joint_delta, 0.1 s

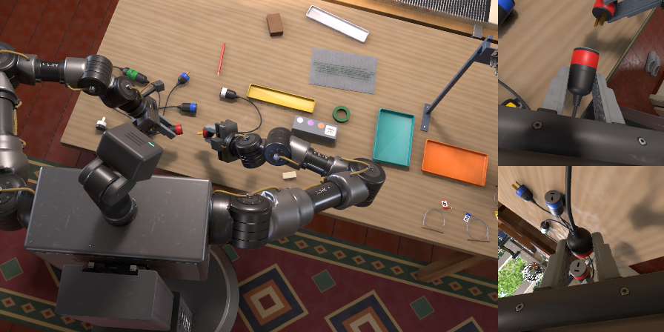R joints 42 55 -70 138 -34 -40 17, 409 -138 88, 47 60 -65, -73 -15 -67, 27. L joints 81 23 -100 113 -43 -1 -71, 406 -22 99, -14 -62 -77, -88 -27 38, 29. Torso joints 713. Base. Camera -220 -224 1571, 34 -2 -94, 7 -100 5

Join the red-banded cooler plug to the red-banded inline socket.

R368474555512652411261473 L478510488441521613425471
